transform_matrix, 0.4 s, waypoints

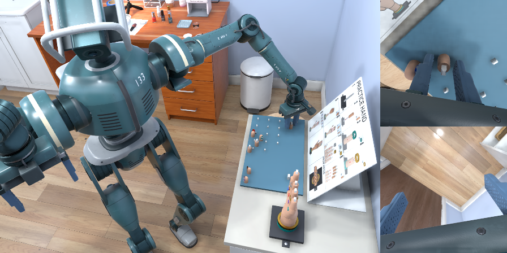R 306 -282 490, 0 0 -100, 0 100 0, 110. L 244 636 34, 0 0 -100, -23 -97 0, 29. Base. Camera 837 -217 1036, -61 36 -70, 59 80 -10
right matrix: -1.000 0.001 0.001 0.306 0.001 1.000 0.001 -0.282 -0.001 0.001 -1.000 0.490; gripper: 0.110
left matrix: 0.974 -0.226 0.005 0.244 -0.226 -0.974 0.004 0.636 0.004 -0.005 -1.000 0.034; gripper: 0.029
base: 0.000 0.000 0.000

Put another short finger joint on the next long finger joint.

right matrix: -1.000 0.001 0.001 0.306 0.001 1.000 0.000 -0.282 -0.001 0.000 -1.000 0.490
left matrix: 0.974 -0.227 0.005 0.244 -0.227 -0.974 0.005 0.636 0.004 -0.006 -1.000 0.030; gripper: 0.011
base: 0.000 -0.001 0.000
